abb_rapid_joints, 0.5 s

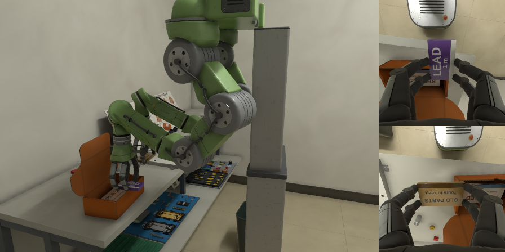R joints -6 -27 55 90 107 163 23, 402 -166 145, 0 0 -100, 0 100 0, 88, tips 19 -53 147, 18 51 147, -18 50 147, -18 -53 146. L joints -20 -43 73 81 123 144 52, 360 94 140, 0 0 -100, 2 100 0, 43, tips 19 29 146, 18 -30 146, -18 -30 146, -18 30 146. Torso joints 740. Base. Camera -131 961 596, 27 -93 -25, -96 -27 -2
T_ROB_R: MoveAbsJ [-5.6,-26.7,55.1,89.5,107.0,162.7,22.7], vmax, fine, tool0;
T_ROB_R: g_MoveTo 88.1;
T_ROB_R: Set_thumb [18.6,-53.5,147.4];
T_ROB_R: Set_index [18.4,50.6,146.9];
T_ROB_R: Set_middle [-18.4,50.5,146.9];
T_ROB_R: Set_ring [-18.4,-53.3,146.2];
T_ROB_L: MoveAbsJ [-20.4,-43.2,72.9,81.3,122.8,144.1,52.4], vmax, fine, tool0;
T_ROB_L: g_MoveTo 43.5;
T_ROB_L: Set_thumb [18.7,29.2,146.3];
T_ROB_L: Set_index [18.4,-30.3,146.4];
T_ROB_L: Set_middle [-18.4,-29.5,146.3];
T_ROB_L: Set_ring [-18.4,30.0,145.8];
Set_torso [740.5];
Set_base [0.0,0.0,0.0];

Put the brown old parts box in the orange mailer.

T_ROB_R: MoveAbsJ [-5.5,-26.8,55.1,89.6,107.0,162.8,22.7], vmax, fine, tool0;
T_ROB_R: g_MoveTo 73.1;
T_ROB_R: Set_thumb [18.6,-42.8,147.9];
T_ROB_R: Set_index [18.4,31.0,146.0];
T_ROB_R: Set_middle [-18.4,29.6,145.9];
T_ROB_R: Set_ring [-18.4,-28.9,145.8];
T_ROB_L: MoveAbsJ [-24.8,-15.7,61.1,63.5,126.5,139.4,60.4], vmax, fine, tool0;
T_ROB_L: g_MoveTo 28.6;
T_ROB_L: Set_thumb [18.6,16.3,143.0];
T_ROB_L: Set_index [18.4,-10.5,140.6];
T_ROB_L: Set_middle [-18.4,-10.5,141.1];
T_ROB_L: Set_ring [-18.4,10.3,140.0];
Set_base [-0.2,-0.1,0.0];
